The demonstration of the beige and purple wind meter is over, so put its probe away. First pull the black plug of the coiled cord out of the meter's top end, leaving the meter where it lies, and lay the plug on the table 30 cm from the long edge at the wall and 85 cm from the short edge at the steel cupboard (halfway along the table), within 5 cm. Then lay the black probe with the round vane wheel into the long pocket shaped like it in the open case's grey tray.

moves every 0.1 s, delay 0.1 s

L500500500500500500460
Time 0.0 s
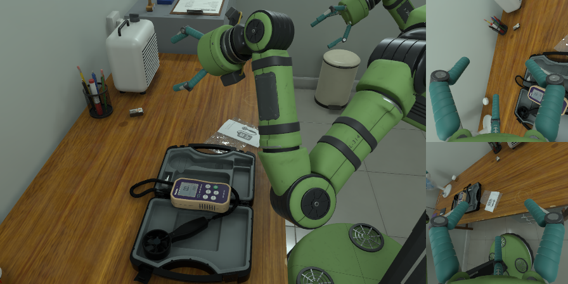C541 R583608503416551481483508598102e683625505 L485588409435554553576543550102e537614340

L498508496500499499460
L494520489499496498460
L490535481498493496500
L487545475497489495500
L486552473497486493500
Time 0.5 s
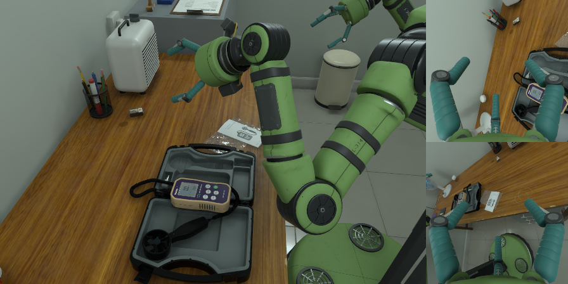C541 R583608503416551481483508598102e683625505 L483595405434556550574541553096e540618339

L486555472496483492460
L486557473496482491460
L485557475496481491474
L485558478496482491500
L486559481496482492500
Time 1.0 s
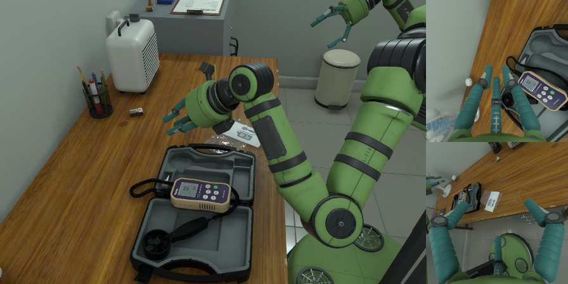C541 R583608503416551481483508598102e683625505 L477618394431566530564536568022e551626338

L487558485496484493500
L488555489497487494500
L489550493498491495500
L491545496499494497500
L493534499
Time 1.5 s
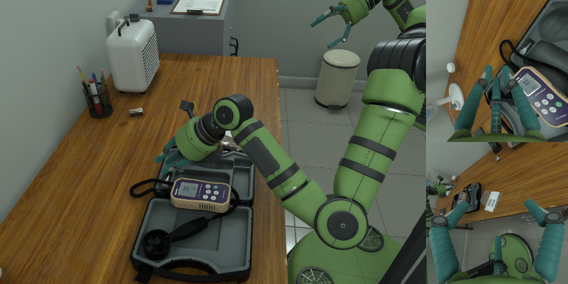C541 R583608503416551481483508598102e683625505 L471642389434574513553534578022e556631340

L496521500
hold
L500502500500500500500
L500500500
hold
hold
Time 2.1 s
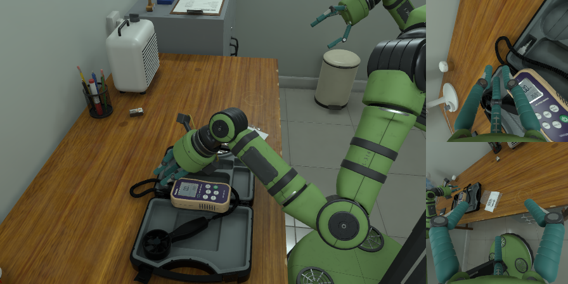C541 R583608503416551481483508598102e683625505 L470649389434574512552533579022e558633341

L496512501
L493525502
L493534502
L494532501
L498523501
L499514500
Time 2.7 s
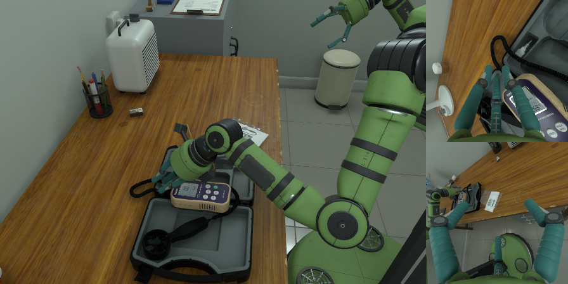C541 R583608503416551481483508598102e683625505 L467658389434574512552533579022e560635343

hold
hold
hold
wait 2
L501500500500500500490
L500500500500500500490
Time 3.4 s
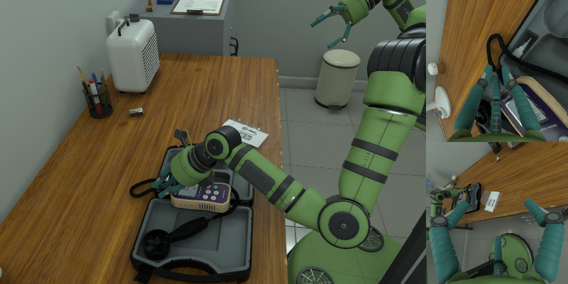C541 R583608503416551481483508598102e683625505 L467661389434574512552533579021e561635343

L500500500500500500490
L500500500500500500493
L500500500500500500493
L500500500500500500493
hold
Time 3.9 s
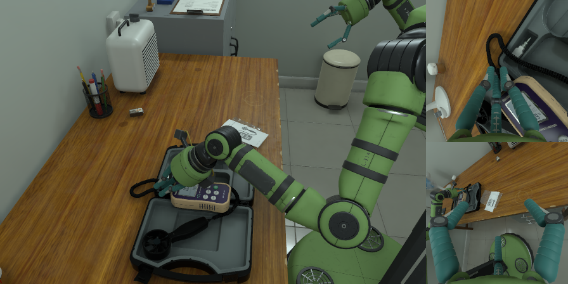C541 R583608503416551481483508598102e683625505 L467662389434574512552533579013e561635343

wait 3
L500501500500500502500
L500503500501500504500
L499506500501500506500
L499509500501500505500
L497511500500500504500e504496492
L496513500500500503500e491478475
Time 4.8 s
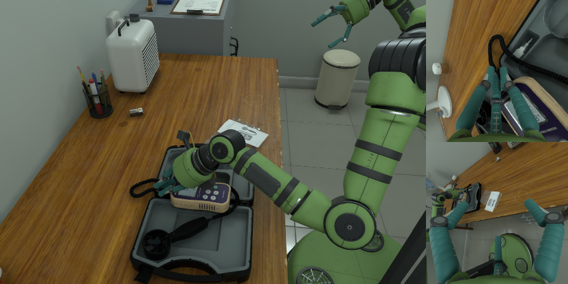C541 R584608503416551481483508598102e683625505 L467662389430570512549536579013e563636344

L496515500501500502500e484468468
L497516500e485471473
Le491483486
hold
hold
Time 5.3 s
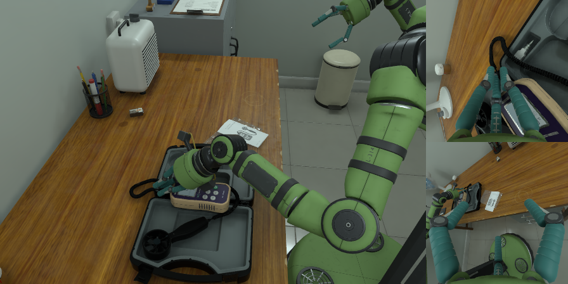C541 R584608503416550481483508598102e684625505 L467662389428568514549536579013e558626334

hold
L496516499501501501500
L495517499502502502500
L493517499503502503500
L494517499502502502500
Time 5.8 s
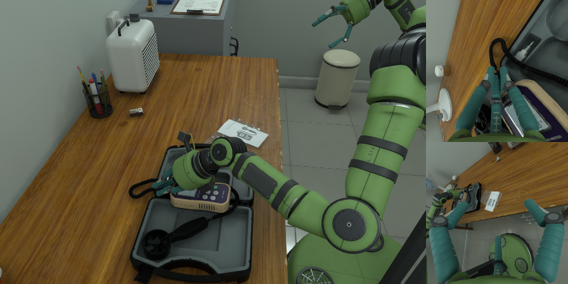C541 R584608503416550481483508598102e683625505 L466662390427566516550536579013e558625333

hold
L499514498501501500500
hold
L499514498501500499500
hold
L499512498
L500504499
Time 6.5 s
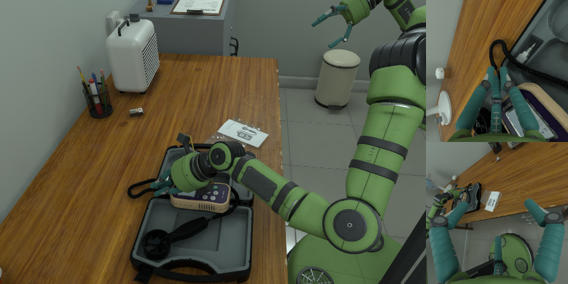C541 R584608503416550481483508598102e683625505 L465663390426564518550536579013e559626333

L499496500500500499500
L495491501
L488489503
L478490507499500499500
L468495511498500498500
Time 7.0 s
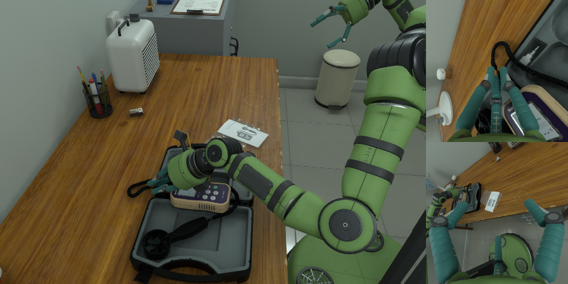C541 R583608503416551481483508598102e683625505 L462660391426565518550535579013e557625333

L459501515498499497500
L457507516498498496500
L464515513498498496500
L474521509498498497500
L485525506498499498500
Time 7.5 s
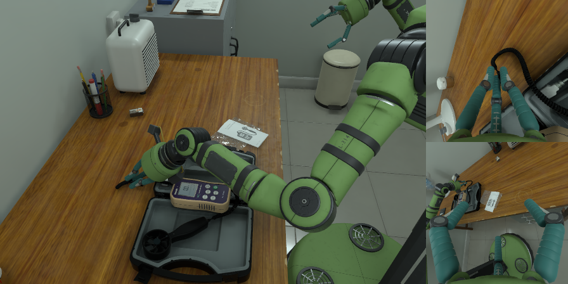C541 R583608503416551482483508598102e683625505 L447663396429569515550535579013e542622342

L492523503
L497516502
hold
hold
hold
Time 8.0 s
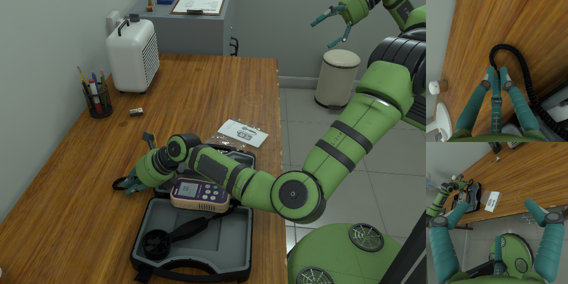C541 R584608503416551481483508598102e683625505 L443669397430570513551535579013e539623348

L500504500
L500505500
hold
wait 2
L500503499501500502523
hold
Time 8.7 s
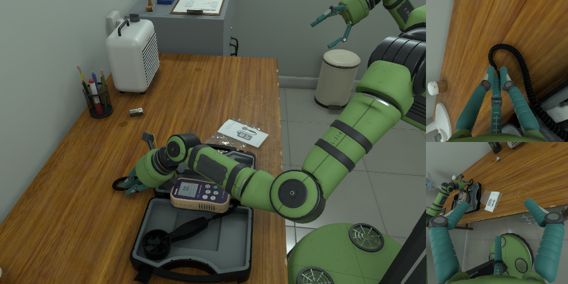C541 R584608503416551481483508598102e683625505 L443670398431571513551535579013e538623348

L500502499
L500499500
L501490499
L501479499
L503464496500496501500
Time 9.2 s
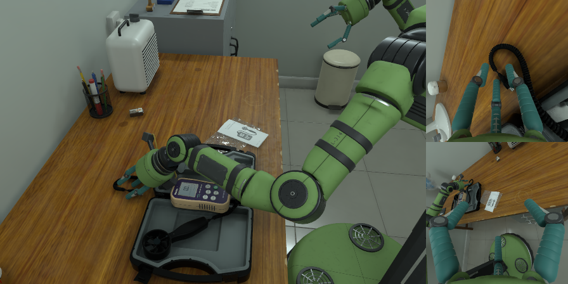C541 R583608503416551481483508598102e683625505 L444669397431571513551535579036e539623347

L507454492501492501500
L514452484501486500500
L521455477502482500500
L527467469502479499500
L531479465502478499500
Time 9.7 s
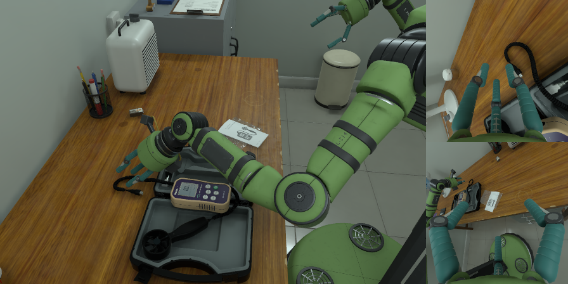C541 R583608503416551481483508598102e683625505 L448652393429570506540534585036e539620343

L533491463502477499500e519505487
L532497463502477499500e517499484
L533500462501477499500e516494481
L534501461501477499500e516490479
L536504459501478499500e518488476
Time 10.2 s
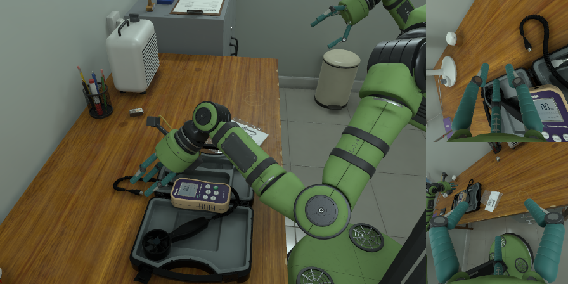C541 R583608503416551481483508598102e683625505 L461647378431571486512531594036e547621336

L536507459502479499500e520485475
L533513461502483499500e522484474
L529516467501488500500e521483477
L520514477500493500500e516487483
L511508487e508491491
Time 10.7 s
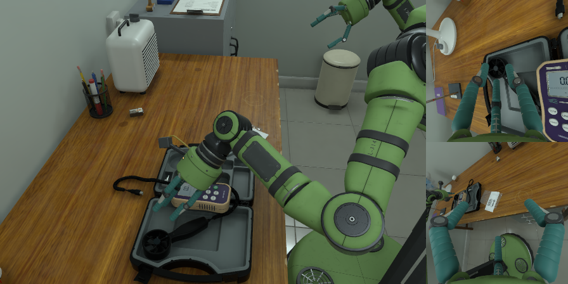C541 R583608503416551481483508598102e683625505 L475650362438572470487528595036e555615326

hold
L501502499
L500501500
hold
hold
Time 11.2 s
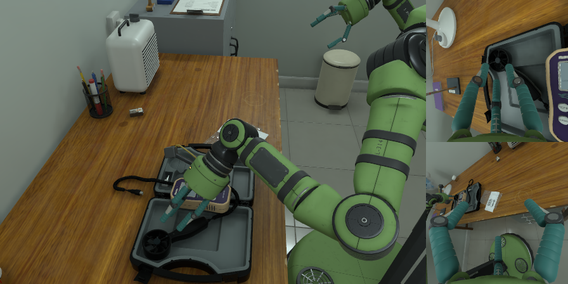C541 R583608503416551481483508598102e683625505 L478652359438572468484529594036e558613324

L499513500501500497500
L499525501502500495500
L499534501502500494500
L499532501502500496500
L500522500
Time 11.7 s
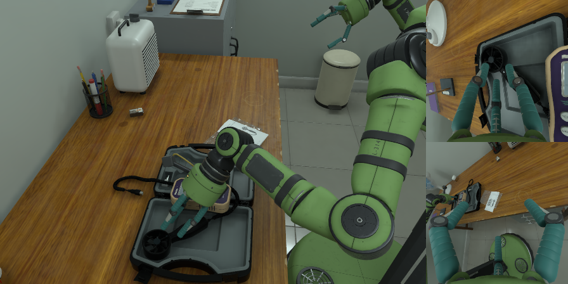C541 R583608503416551481483508598102e683625505 L477660359442575469485528595036e557614325

L501513500
hold
hold
hold
L500500500500500500464
hold
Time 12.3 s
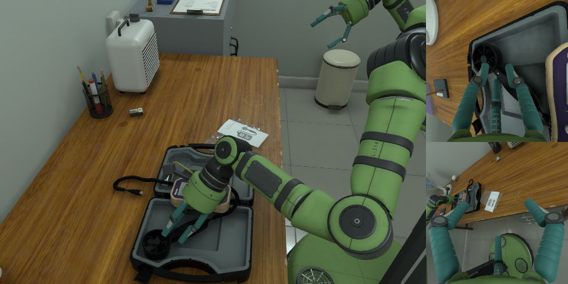C541 R583608503416551481483508598102e683625505 L477664359443576469485527595036e558615325

hold
hold
hold
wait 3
L501498500500501499500
L505491498500504499500
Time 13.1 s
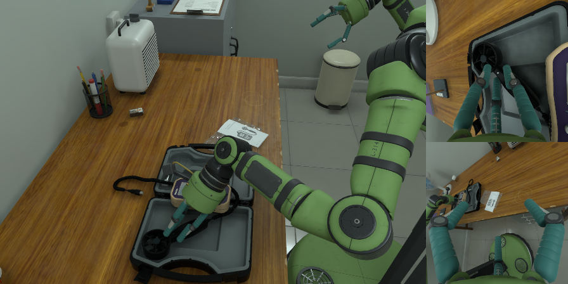C541 R583608503416551481483508598102e683625505 L477664359443576469485527595026e558616325

L510483497500509498500
L515478498500514497500
L516477501499519496500e522486484
L516478507499521495500e522492488
L514479512499522495500e520499493
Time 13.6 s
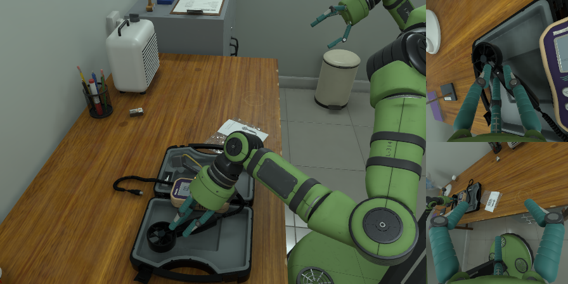C541 R583608503416551481483508598102e683625505 L482657359442579479503528596026e563611321

L513480519499522495500e515507499
L512481526499523495500e508512504
L511482535499523495500e496507505
L510483543499522495500
L510487552499520496500
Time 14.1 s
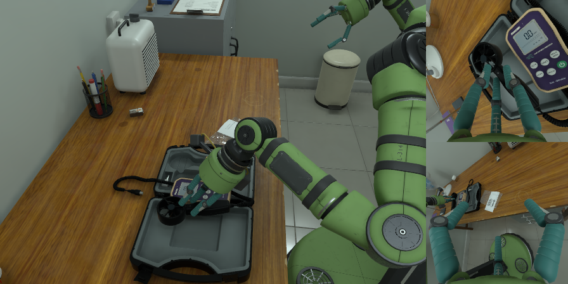C541 R583608503416551481483508598102e683625505 L488649369444583497536528589026e568613320

L510491560500517496500
L509496566500512497500
L507498569
L503502568e434481532
L500506565
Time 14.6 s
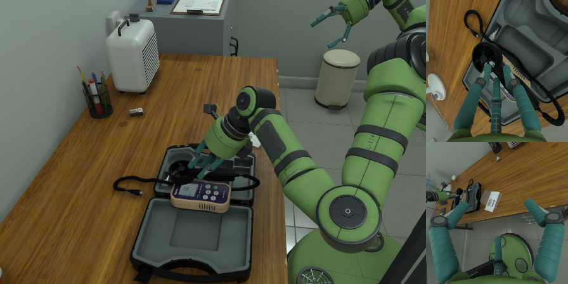C541 R583608503416551482483508598102e684625505 L492646395448585507554527580026e551611326

L495510556
L492513546
L489516537
L489521531e485514529
L491523526
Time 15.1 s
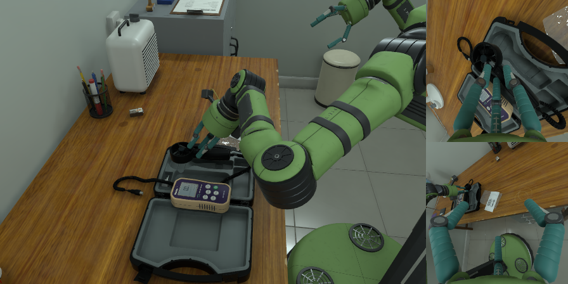C541 R583608503416551482483508598102e683625505 L489651415447585506553527580026e528602341

L494519517
L498512509
hold
hold
hold
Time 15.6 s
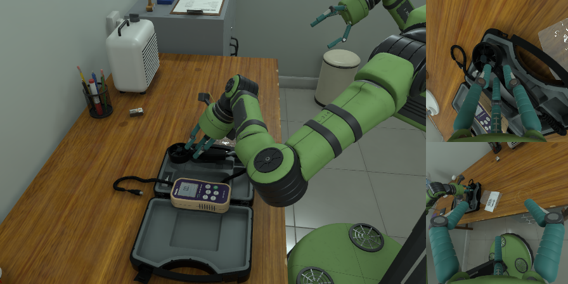C541 R583608503416551481483508598102e683625505 L487657421448585507554527580026e527608348

hold
L501507499502499499500
L501513498503499499500
L502517497504499498500
L501515498
L501511499
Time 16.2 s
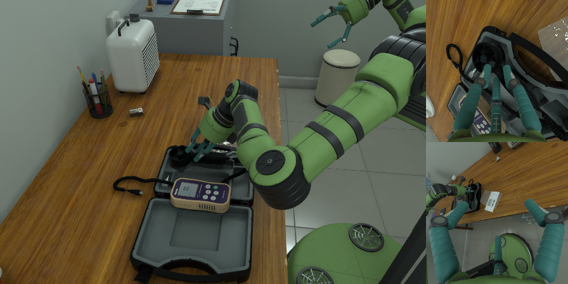C541 R583608503416551481483508598102e683625505 L487661420448585509553524581026e528609347

L500507500
L500504500
hold
hold
hold
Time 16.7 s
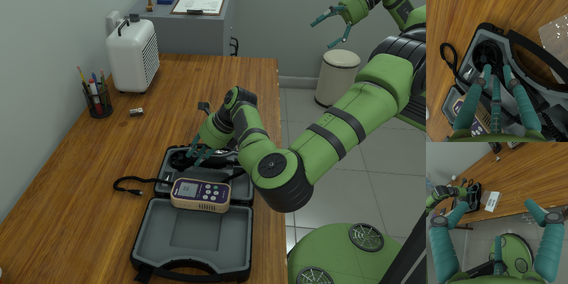C541 R583608503416551481483508598102e683625505 L487664420449586510553522582026e529610346

L500500500500500500510
L500500500500500500505
hold
hold
hold
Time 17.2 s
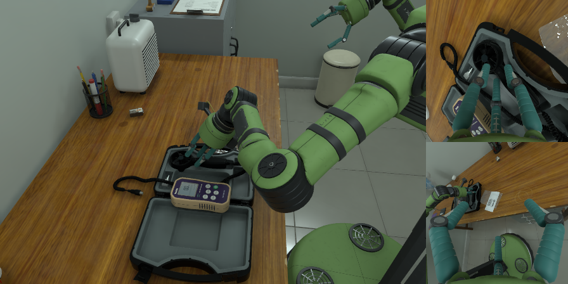C541 R583608503416551481483508598102e683625505 L487664420449586510553522582031e529610346

L500499500
L500493500
L500483500
L501471500
L502460500
L505452499
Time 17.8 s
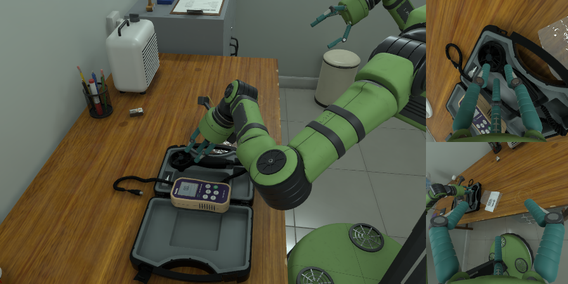C541 R583608503416551481483508598102e683625505 L488658420449586510553522582032e528608346

L508446499
L510445498
L511448498
L510458498
L507473498
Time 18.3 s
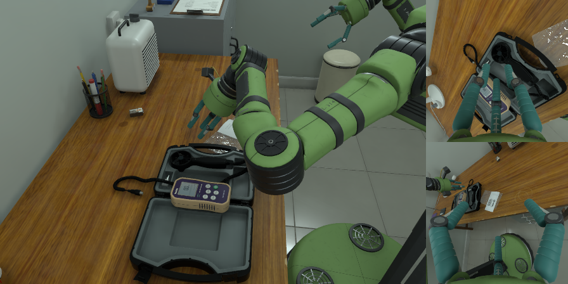C541 R583608503416551481483508598102e683625505 L491636420449585510553522582032e524597345

L503487499500500500500
hold
hold
hold
hold
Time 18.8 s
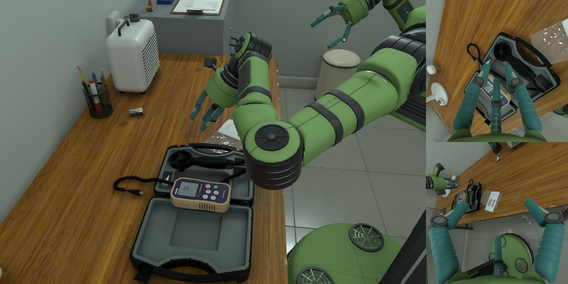C541 R583608503416551481483508598102e683625505 L492631419449585510554522581032e523593345

hold
hold
hold
hold
hold
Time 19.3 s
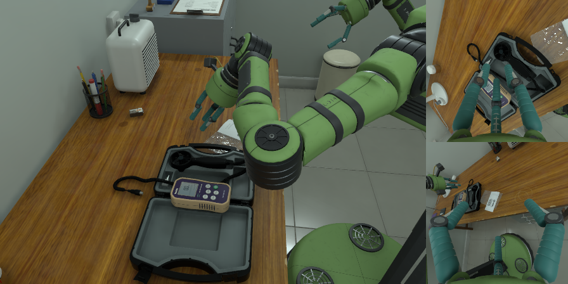C541 R583608503416551481483508598102e683625505 L492631419449585510553522581032e523593345

done
